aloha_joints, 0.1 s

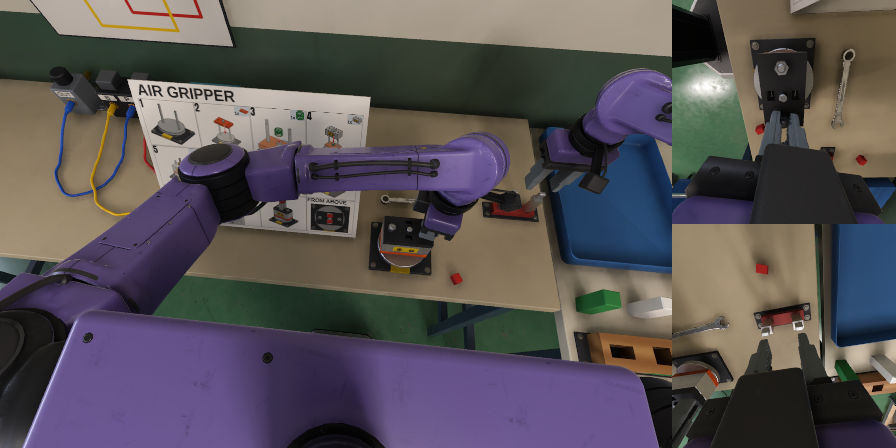R joints 115 67 50 104 -60 -85 57, 484 -361 132, 0 0 -100, 0 -100 0, 38. L joints 65 -6 99 87 -73 -123 -151, 368 -143 117, 0 0 -100, 98 -21 0, 12. Torso joints 838. Base. Head 6 66. Camera 109 6 680, 41 4 -91, 10 -99 0
[1.137, -0.098, 1.721, 1.511, -1.279, -2.141, -2.644, 0.13, 2.006, 1.178, 0.878, 1.807, -1.040, -1.490, 0.986, 0.41, 0.838, 0.000, 0.000, 0.000, 0.102, 1.150]

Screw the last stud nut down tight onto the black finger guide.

[1.103, -0.101, 1.751, 1.514, -1.295, -2.178, -2.941, 0.00, 2.007, 1.177, 0.878, 1.807, -1.038, -1.491, 0.987, 0.41, 0.837, 0.000, 0.000, 0.000, 0.102, 1.149]
